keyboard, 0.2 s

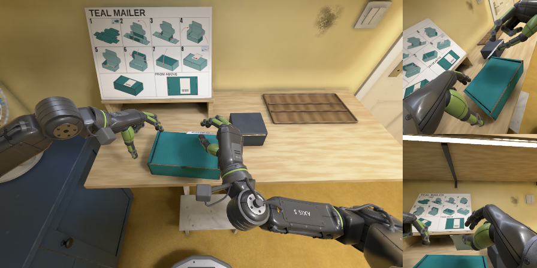R 9 362 329, -53 41 74, 33 -70 63, 19, tips 15 29 125, 23 63 125, 6 63 125, -10 40 66, -21 40 59. L -159 414 338, 21 98 4, -54 15 -83, 92, tips 15 7 124, 24 -100 125, 6 -100 125, -10 -40 66, -22 -40 59. Base. Head 0 49. Camera 1410, 0 75 66, 100 0 0

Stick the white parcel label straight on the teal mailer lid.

R> a19 f8 w7 j1 x1 L> x1
